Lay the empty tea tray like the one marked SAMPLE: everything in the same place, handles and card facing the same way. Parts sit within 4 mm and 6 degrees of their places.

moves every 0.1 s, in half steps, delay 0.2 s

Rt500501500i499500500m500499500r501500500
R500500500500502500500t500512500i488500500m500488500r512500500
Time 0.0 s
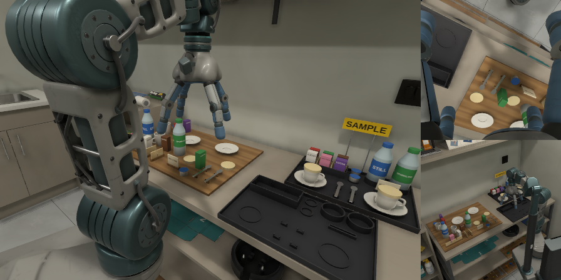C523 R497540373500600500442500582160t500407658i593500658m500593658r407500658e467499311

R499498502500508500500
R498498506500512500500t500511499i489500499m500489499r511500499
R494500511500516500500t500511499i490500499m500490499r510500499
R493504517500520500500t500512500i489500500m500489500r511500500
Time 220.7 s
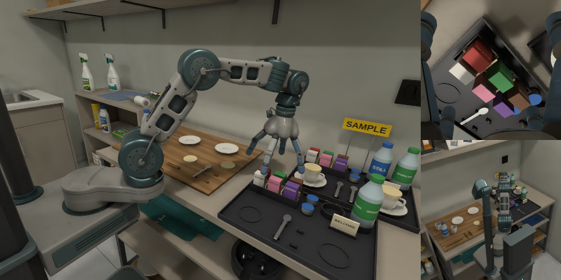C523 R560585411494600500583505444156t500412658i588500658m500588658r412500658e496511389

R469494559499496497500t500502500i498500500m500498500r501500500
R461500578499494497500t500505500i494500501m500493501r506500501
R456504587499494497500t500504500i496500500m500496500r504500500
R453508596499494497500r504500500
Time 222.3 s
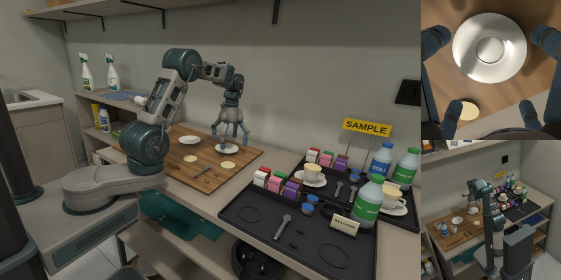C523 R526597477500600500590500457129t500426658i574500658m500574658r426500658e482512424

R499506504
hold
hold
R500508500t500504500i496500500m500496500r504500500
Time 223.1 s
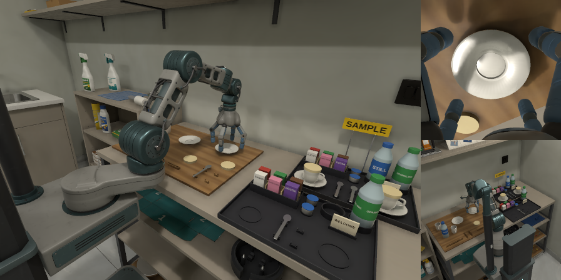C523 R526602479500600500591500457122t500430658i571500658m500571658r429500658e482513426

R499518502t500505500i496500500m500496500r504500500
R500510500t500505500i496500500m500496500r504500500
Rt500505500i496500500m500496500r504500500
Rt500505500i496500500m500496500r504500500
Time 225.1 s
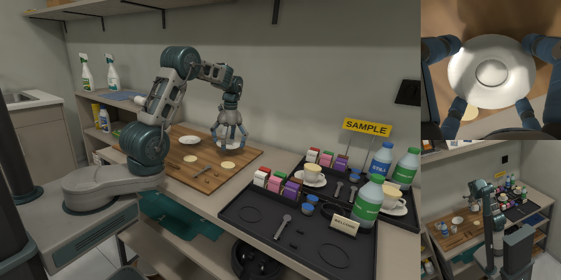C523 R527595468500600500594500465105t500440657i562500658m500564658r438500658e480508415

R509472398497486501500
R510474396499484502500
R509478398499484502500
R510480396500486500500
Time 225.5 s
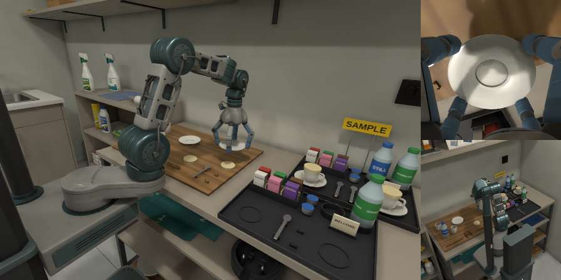C523 R529588447500600500597500475105t500440657i562500658m500564658r438500658e476503398

R512484395498486499500
R512488395498486499500
R510492396499486502500
R510494394499486502500
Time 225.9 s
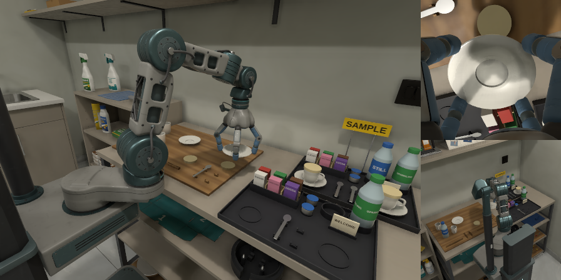C523 R531584425501600500599499487105t500440657i562500658m500564658r438500658e472501385

R510500394498486499500
R510506394498486499500
R512514397500486500500
R511524399500486500500
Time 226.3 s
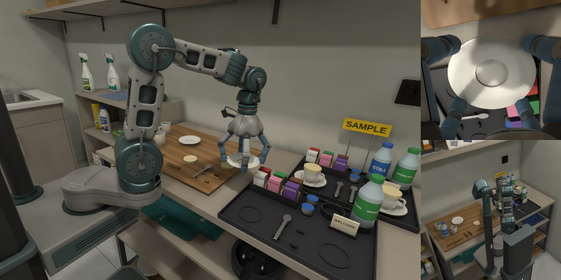C523 R533584402500600500600500498105t500440657i562500658m500564658r438500658e469500374

R509540406497484501500
R508550416498486499500
R507558439500490500500
R504558461500492500500e523508480
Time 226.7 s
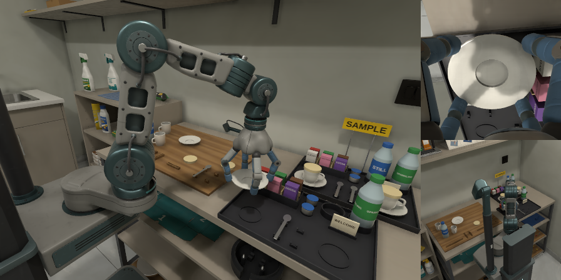C523 R536591381500600500600500509105t500440657i562500658m500564658r438500658e470500367

R502548482
R501536492498498499500
R501520498
hold
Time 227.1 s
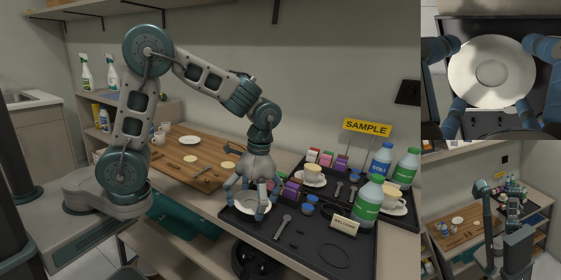C523 R536602374500600500599500514105t500440657i562500658m500564658r438500658e475502364

hold
hold
R497506501
R496512501
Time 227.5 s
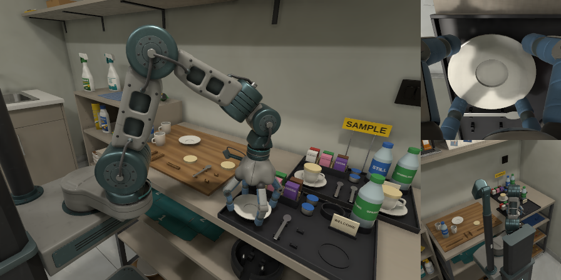C523 R536604374500600500599500514105t500440657i562500658m500564658r438500658e475502364

R496516499
R498516499
hold
hold
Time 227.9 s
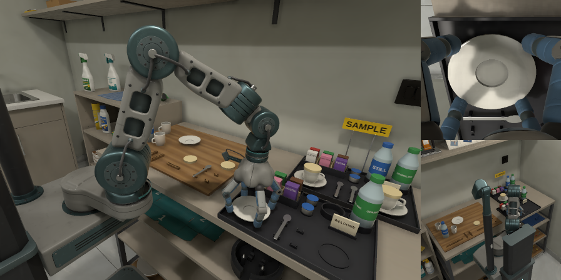C523 R536606374500600500599500514105t500440657i562500658m500564658r438500658e476502364

hold
R500500500t500509499i486501499m500486499r514501499
Rt500503500i495500500m500495500r505500500
Rt500499500i501500500m500501500r499500500
Rt500497500i503500500m500503500r497500500
Rt500495500i505500500m500505500r495500500
Rt500489500i509500500m500510500r491500500
Rt500492500i507500500m500506500r494500500
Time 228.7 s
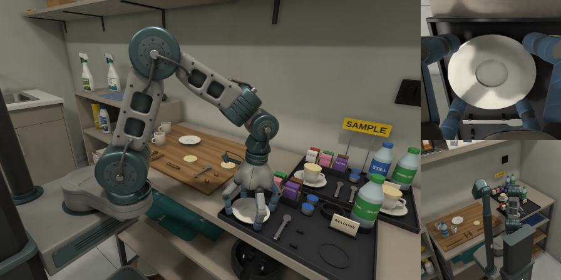C523 R536607374500600500599500514110t500438657i564500658m500566658r435500658e476502365

Ri504500500m500501500
R500498500
R500484500
R499468502
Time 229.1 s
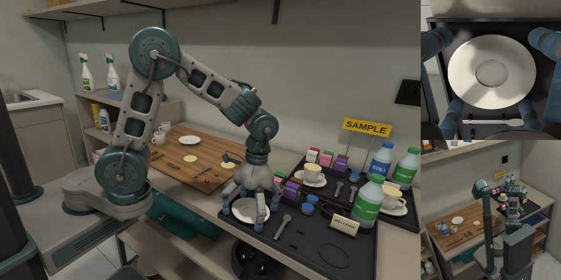C523 R536607374500600500599500514124t500429657i571500658m500572658r429500658e476502365

R491456510500498500500
R480452523
R463452545
R448456563
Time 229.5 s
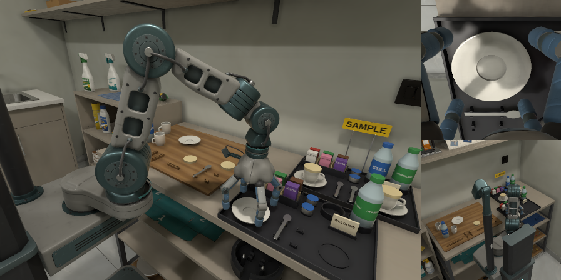C523 R535600375500600500599500515123t500429657i571500658m500571658r429500658e471501365

R440464577
R437472587
R437478591
R437480593502498501500e473500506
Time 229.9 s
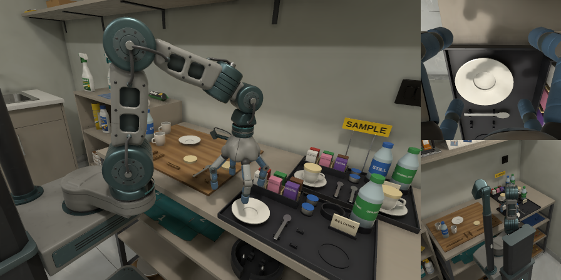C523 R524591389501600500599500515123t500429657i571500658m500571658r429500658e459499367

R441484594
R443486595
R445490600
R447492601
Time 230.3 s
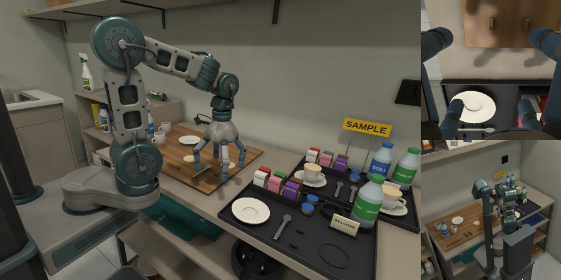C523 R511587408501600500599499515123t500429657i571500658m500571658r429500658e454499370

R449494601
R453496603
R457498604499498502500
R459498604
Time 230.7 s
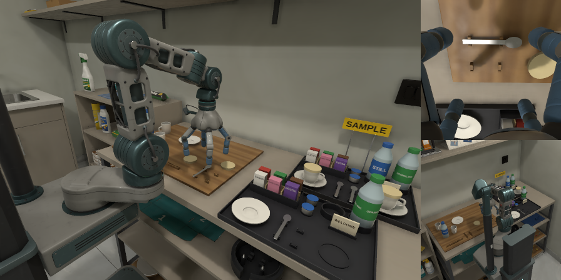C523 R500586430501600500599499515123t500429657i571500658m500571658r429500658e456499379

R462500607502498501500
R464504608
R466506607
R468508607
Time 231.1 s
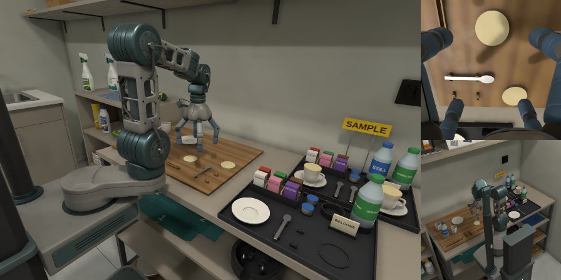C523 R491585453500600499599500516123t500429657i571500658m500571658r429500658e459499394

R472510609
R474514607e510518589
R477520606
R480526603503498499500
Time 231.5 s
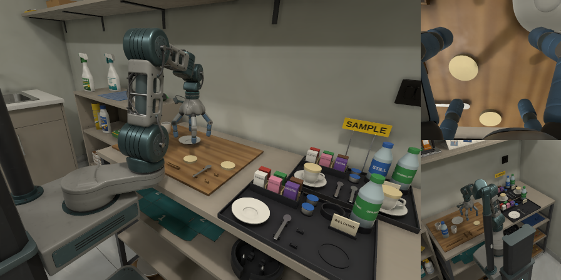C523 R484587476500600499599500516123t500429657i571500658m500571658r429500658e461501414

R484530591
R490534572
R496534545
R498530525
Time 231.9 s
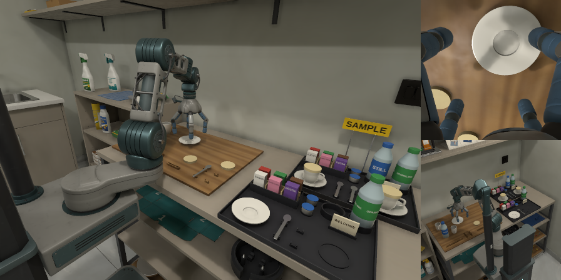C523 R480593496500600499598500517123t500429657i571500658m500571658r429500658e461507432

R499518508
hold
hold
hold
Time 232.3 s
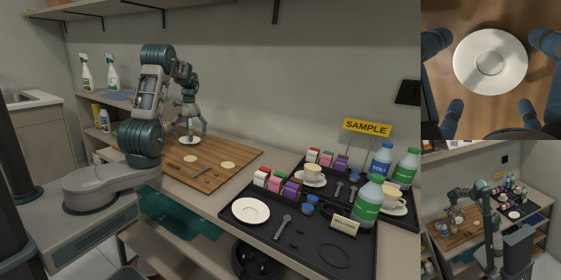C523 R480598501500600500598500517123t500429657i571500658m500571658r429500658e461509436

R501510498t500502500i499500500r501500500
R501518498t500501500m500499500
R500524500
R500524500
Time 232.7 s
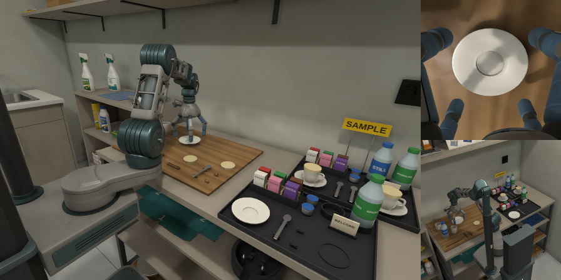C523 R480600501500600500598500517122t500430657i571500658m500571658r429500658e462509436

R500522500
R500518500
hold
hold
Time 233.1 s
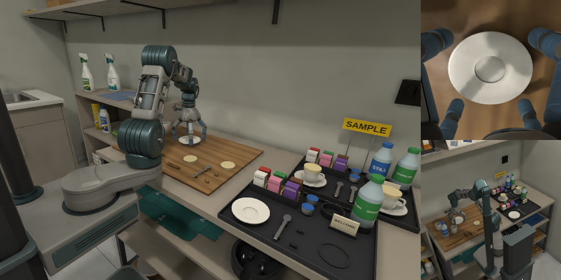C523 R480605501500600500598500517122t500430657i570500658m500571658r430500658e462510437

R500500500
hold
Rt500506500i495500500m500495500r505500500
hold
Rt500506500i495500500m500495500r505500500
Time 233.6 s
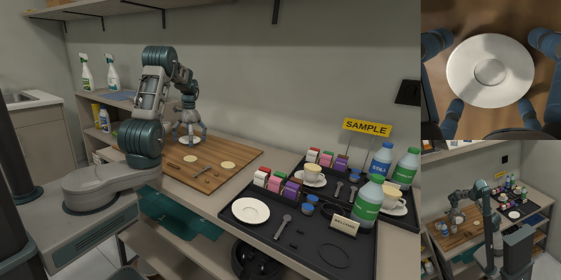C523 R480605501500600500598500517119t500431657i569500658m500570658r431500658e462510438

Rt500506500i495500500m500495500r505500500
Rt500506500i495500500m500495500r505500500
Rt500501500i495500500m500495500r505500500
Ri495500500m500501500r499500500
Rt500505500i494500500m500494500r506500500
Rt500511500i488500500m500487500r514500500
Rt500514499i482500498m500480498r521500498
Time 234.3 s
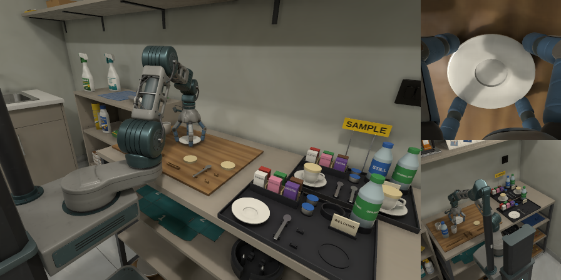C523 R480605501500600500598500517106t500439657i562500658m500564658r436500658e462510438

R500498500
R501486496i482500498r519500498
R504474493
R516468476m500481499
R528468457
